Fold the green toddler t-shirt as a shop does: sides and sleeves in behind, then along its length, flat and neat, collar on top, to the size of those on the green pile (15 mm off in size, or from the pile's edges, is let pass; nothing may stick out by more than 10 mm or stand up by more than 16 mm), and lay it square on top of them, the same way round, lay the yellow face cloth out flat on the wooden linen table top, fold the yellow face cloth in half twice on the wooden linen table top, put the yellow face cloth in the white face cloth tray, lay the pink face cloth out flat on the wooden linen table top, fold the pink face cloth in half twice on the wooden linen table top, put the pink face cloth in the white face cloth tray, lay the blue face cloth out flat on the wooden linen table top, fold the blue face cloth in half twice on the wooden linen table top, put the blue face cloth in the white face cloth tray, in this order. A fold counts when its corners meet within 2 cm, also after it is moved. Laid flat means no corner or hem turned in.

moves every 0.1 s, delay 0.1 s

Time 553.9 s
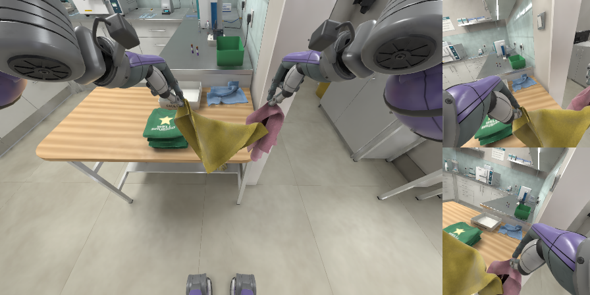C551 R525549328470595511499488599000t516539623i516556624m506545563r490543556e602544274 L469550326541591511504510401000t515456623i516441627m507455563r489457555e380518268 E500552

R503487491 L498499499
R501493495500500500500
hold
R500499500
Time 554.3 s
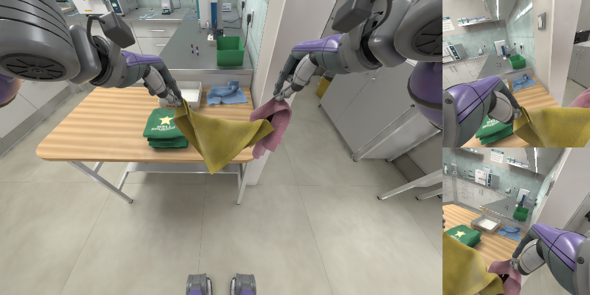C551 R526544325469594513500487599000t516539623i516556624m506545563r490543556e603542273 L469549326541591511504510401000t515456623i516441627m507455563r489457555e380518268 E500552

hold
hold
hold
L500500499
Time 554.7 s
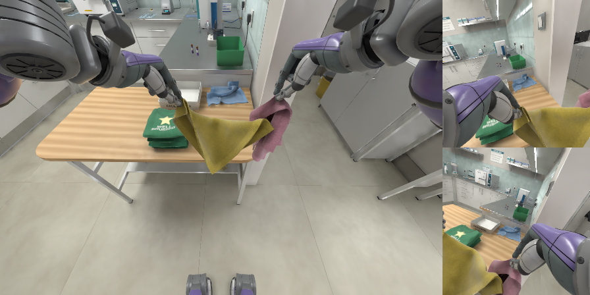C551 R527544325469594513500487599000t516539623i516556624m506545563r490543556e603542273 L469549326541591511504510401000t515456623i516441627m507455563r489457555e380518268 E500552

L499499497
hold
hold
hold
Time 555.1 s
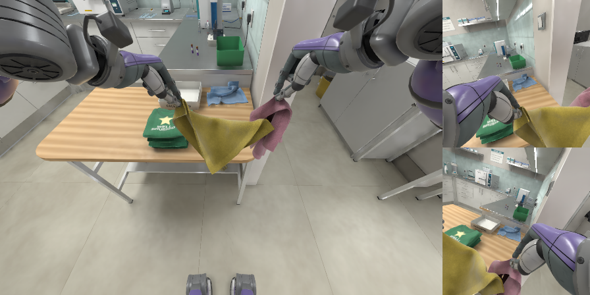C551 R526544325469594513500487599000t516539623i516556624m506545563r490543556e603542273 L468549325541591511504510401000t515456623i516441627m507455563r489457555e380518267 E500552

hold
hold
hold
hold
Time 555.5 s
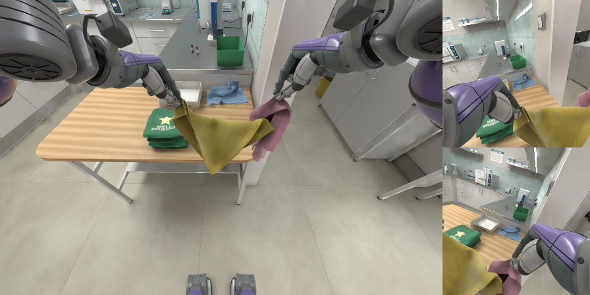C551 R526544325469594513500487599000t516539623i516556624m506545563r490543556e603542273 L468549325541591511504510401000t515456623i516441627m507455563r489457555e380518267 E500552

hold
hold
hold
hold
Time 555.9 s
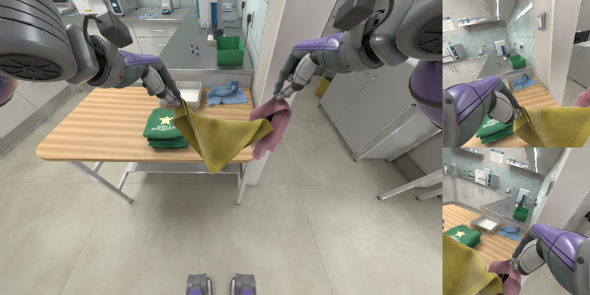C551 R526544325469594513500487599000t516539623i516556624m506545563r490543556e603542273 L468549325541591511504510401000t515456623i516441627m507455563r489457555e380518267 E500552

hold
hold
hold
hold
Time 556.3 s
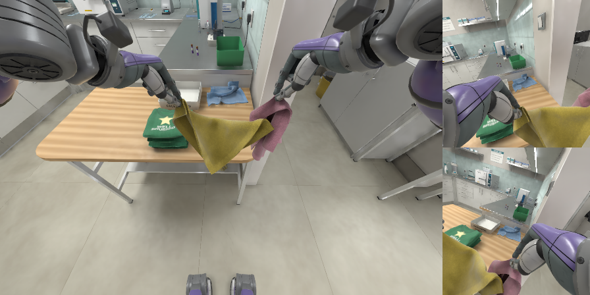C551 R526544325469594513500487599000t516539623i516556624m506545563r490543556e603542273 L468549325541591511504510401000t515456623i516441627m507455563r489457555e380518267 E500552

hold
hold
hold
hold
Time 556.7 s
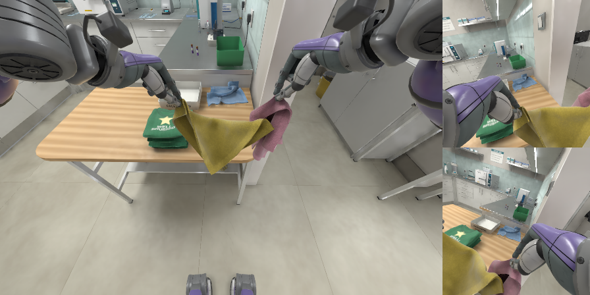C551 R526544325469594513500487599000t516539623i516556624m506545563r490543556e603542273 L468549325541591511504510401000t515456623i516441627m507455563r489457555e380518267 E500552

hold
hold
hold
hold
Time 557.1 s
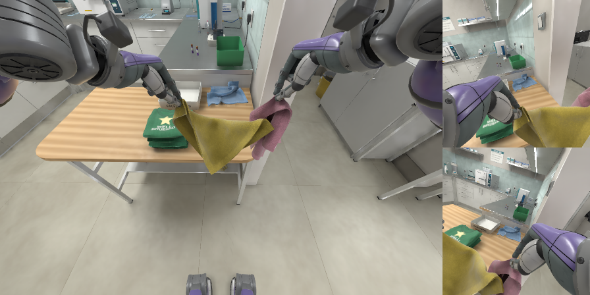C551 R526544325469594513500487599000t516539623i516556624m506545563r490543556e603542273 L468549325541591511504510401000t515456623i516441627m507455563r489457555e380518267 E500552

hold
hold
hold
hold
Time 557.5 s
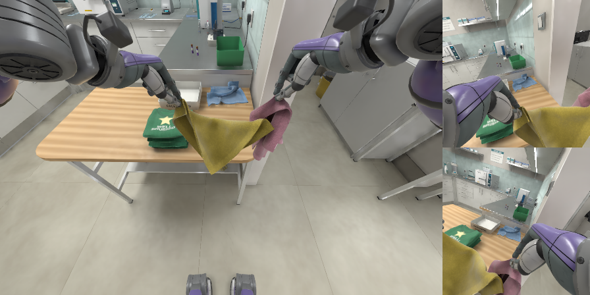C551 R526544325469594513500487599000t516539623i516556624m506545563r490543556e603542273 L468549325541591511504510401000t515456623i516441627m507455563r489457555e380518267 E500552

hold
hold
hold
hold
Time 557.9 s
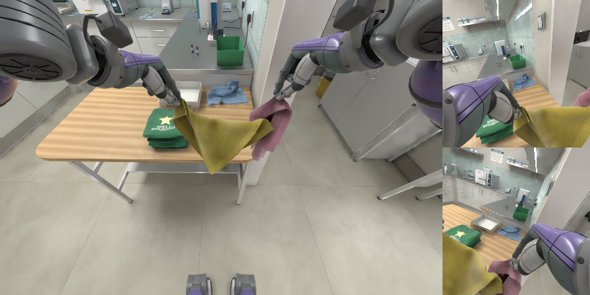C551 R526544325469594513500487599000t516539623i516556624m506545563r490543556e603542273 L468549325541591511504510401000t515456623i516441627m507455563r489457555e380518267 E500552

hold
hold
hold
hold
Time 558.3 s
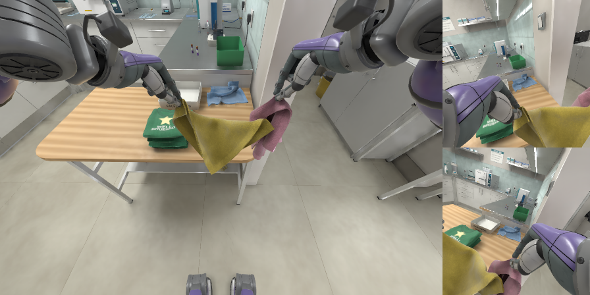C551 R526544325469594513500487599000t516539623i516556624m506545563r490543556e603542273 L468549325541591511504510401000t515456623i516441627m507455563r489457555e380518267 E500552

hold
hold
hold
hold
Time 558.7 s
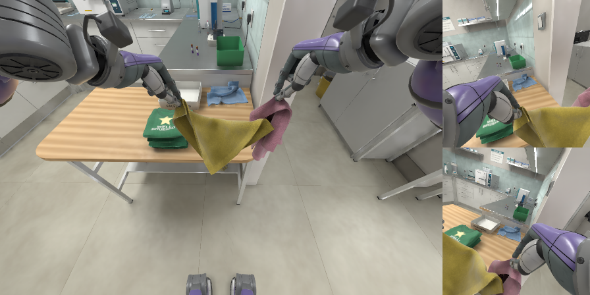C551 R526544325469594513500487599000t516539623i516556624m506545563r490543556e603542273 L468549325541591511504510401000t515456623i516441627m507455563r489457555e380518267 E500552

hold
hold
hold
hold
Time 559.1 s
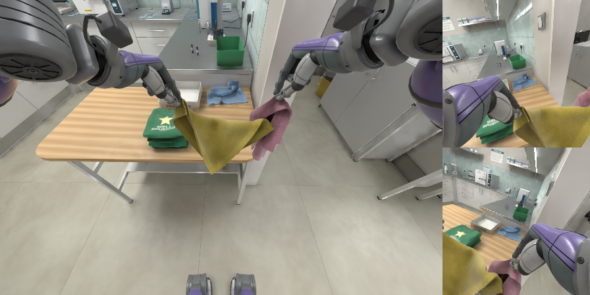C551 R526544325469594513500487599000t516539623i516556624m506545563r490543556e603542273 L468549325541591511504510401000t515456623i516441627m507455563r489457555e380518267 E500552

hold
hold
hold
B500501500
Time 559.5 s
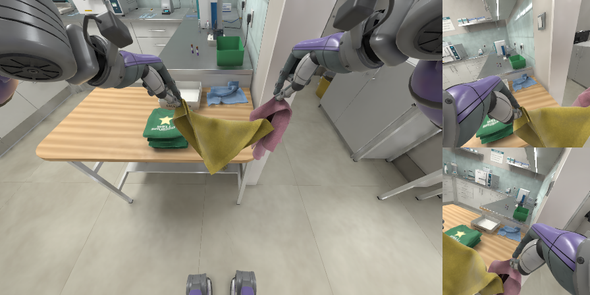C551 R526544325469594513500487599000t516539623i516556624m506545563r490543556e603542273 L468549325541591511504510401000t515456623i516441627m507455563r489457555e380518267 E500552

B500503500
B500506500
L499500500501500500500 B500508500
B500511500
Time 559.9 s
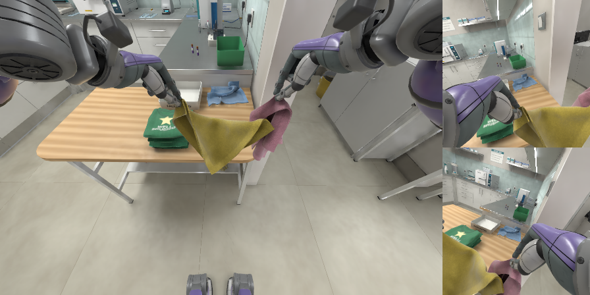C551 R526544325469594513500487599000t516539623i516556624m506545563r490543556e603542273 L468549325541591511504510401000t515456623i516441627m507455563r489457555e379518267 E500552

B500514500
L500500500 B500517500
R499500500 B500519500
B500521500
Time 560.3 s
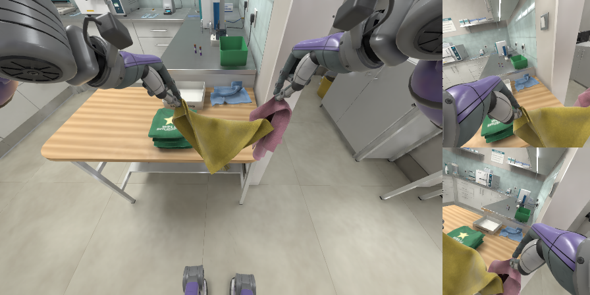C551 R526544325469594513500487599000t516539623i516556624m506545563r490543556e603542273 L468549325541591511504511401000t515456623i516441627m507455563r489457555e379518267 E500552

B500524501
B500526501
B500528500
B500530500
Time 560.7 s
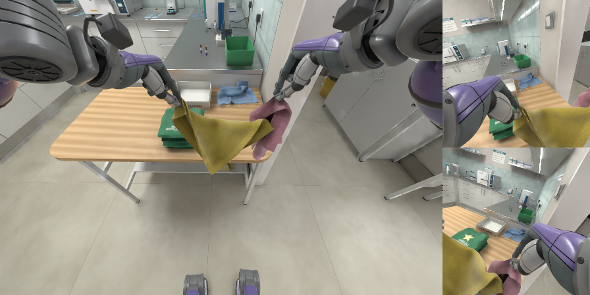C551 R526544325469594513500487599000t516539623i516556624m506545563r490543556e601542273 L468549325541591511504511401000t515456623i516441627m507455563r489457555e378518267 E500552

B500533500
B500535500
B500536500
B500537501
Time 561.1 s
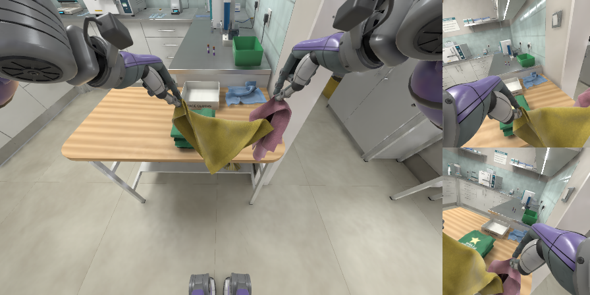C551 R526544325469594513500487599000t516539623i516556624m506545563r490543556e603542273 L468549325541591511504511401000t515456623i516441627m507455563r489457555e380518267 E500552

B500538501
B500539500
B500541500
B500541500
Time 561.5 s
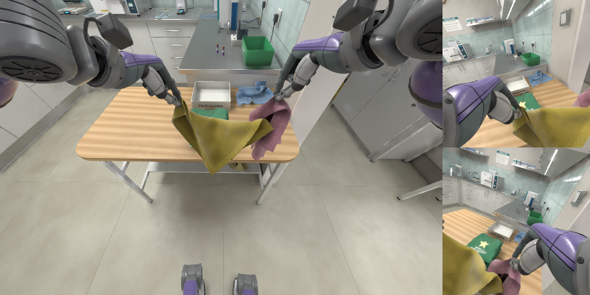C551 R526544325469594513500487599000t516539623i516556624m506545563r490543556e601542273 L468549325541591511504511401000t515456623i516441627m507455563r489457555e377518267 E500552

B500542501
B500542500
B500543500
B500543500
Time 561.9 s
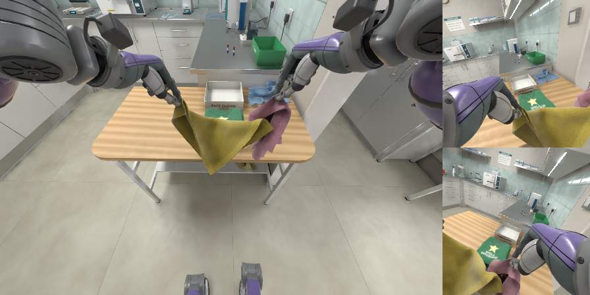C551 R526544325469594513500487599000t516539623i516556624m506545563r490543556e603542273 L468549325540591511504511401000t515456623i516441627m507455563r489457555e379518267 E500552

B500543501
B500542501
B500542500
B500541500
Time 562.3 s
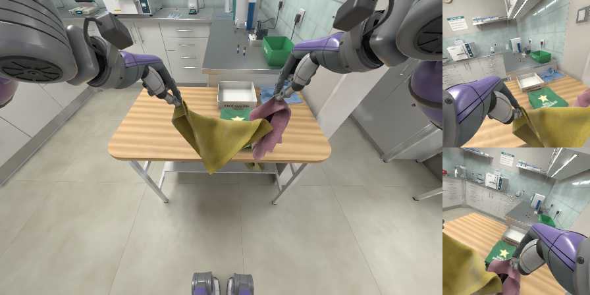C551 R526544325469594513500487599000t516539623i516556624m506545563r490543556e603542273 L468549325541591511504511401000t515456623i516441627m507455563r489457555e380518267 E500552

B500540500
B500539501
B500538500
B500536500
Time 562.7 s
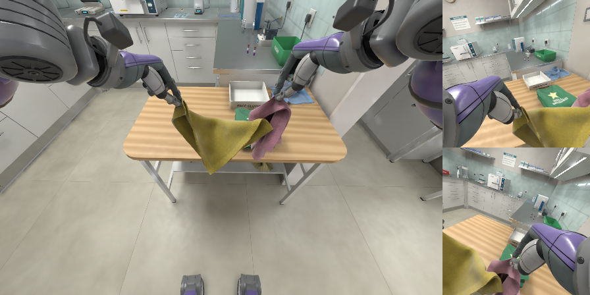C551 R526544325469594513500487599000t516539623i516556624m506545563r490543556e601542273 L468549325541591511504511401000t515456623i516441627m507455563r489457555e378518267 E500552

B500535500
B500534501
B500531501
B500530500
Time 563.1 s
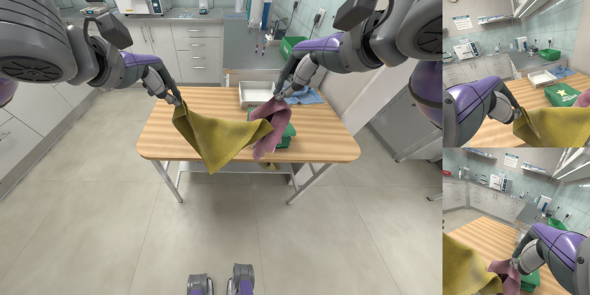C551 R527544325469594513500487599000t516539623i516556624m506545563r490543556e603542273 L468549325541591511504511401000t515456623i516441627m507455563r489457555e380518267 E500552

B500527500
B500525500
B500522500
B500521500
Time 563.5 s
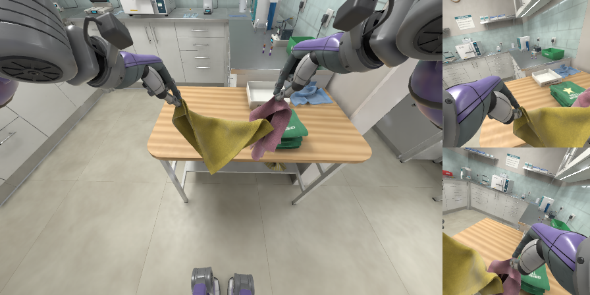C551 R527544325469594513500487599000t516539623i516556624m506545563r490543556e602542273 L468549325541591511504511401000t515456623i516441627m507455563r489457555e379518267 E500552

B500518500
B500516500
B500512500
B500510500
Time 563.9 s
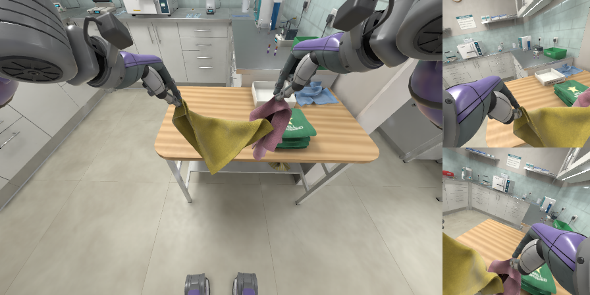C551 R527544325469594513500487599000t516539623i516556624m506545563r490543556e603542273 L468549325541591511504511401000t515456623i516441627m507455563r489457555e380518267 E500552

B500507500
hold
B501502500
B508501500
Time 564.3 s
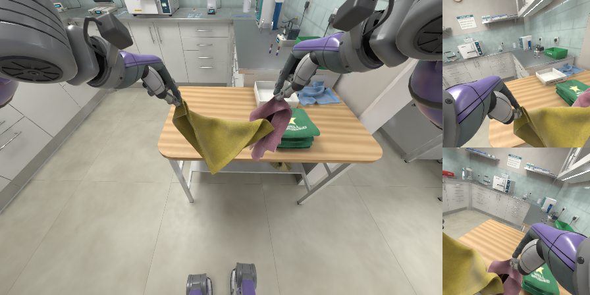C551 R527544325469594513500487599000t516539623i516556624m506545563r490543556e603542273 L468549325541591511504511401000t515456623i516441627m507455563r489457555e380518267 E500552

B521502500
B536504500
B548505500
B559506500
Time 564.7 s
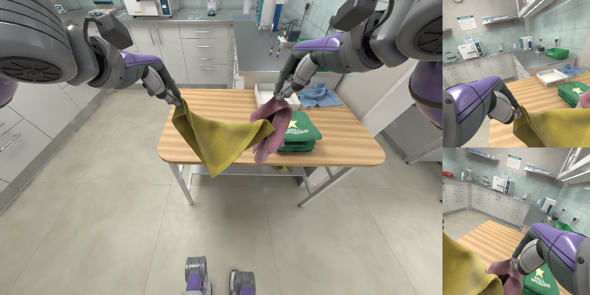C551 R526544325469594513500486599000t516539623i516556624m506545563r490543556e603542274 L468549325540591512504511401000t515456623i516441627m507455563r489457555e379519268 E500552

L500501502 B563507500
B566507500
B565507500
B561506500
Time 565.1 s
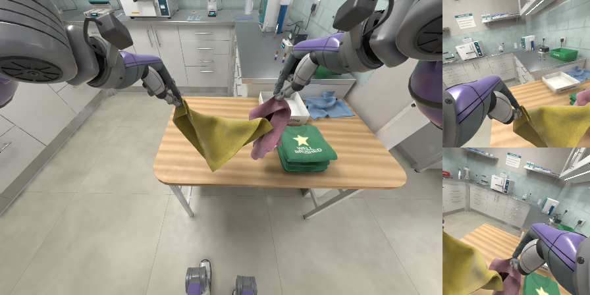C551 R526544325469594513500487599000t516539623i516556624m506545563r490543556e603542273 L468549325541591511504511401000t515456623i516441627m507455563r489457555e380518267 E500552

B553506500
B544505500
B532503500
B516501500
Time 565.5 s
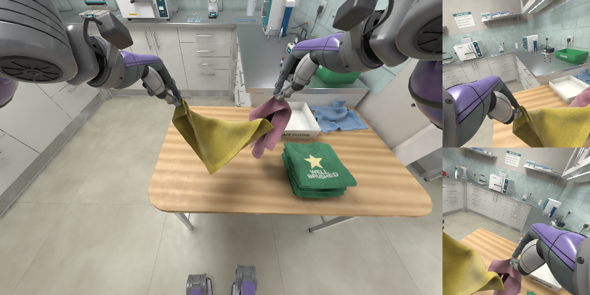C551 R526544325469594512500487599000t516539623i516556624m506545563r490543556e603542274 L468549325541591511504510401000t515456623i516441627m507455563r489457555e380518268 E500552

hold
hold
hold
hold
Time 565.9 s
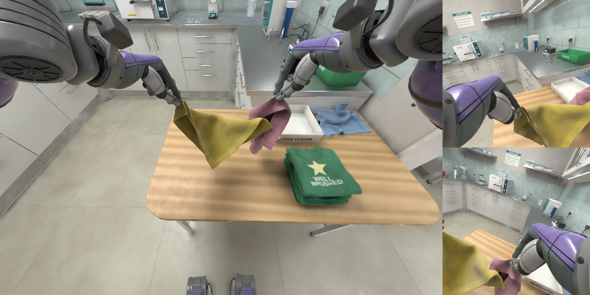C551 R526544325469594513500486599000t516539623i516556624m506545563r490543556e603542274 L468549325541591512504511401000t515456623i516441627m507455563r489457555e379519268 E500552

hold
hold
hold
hold
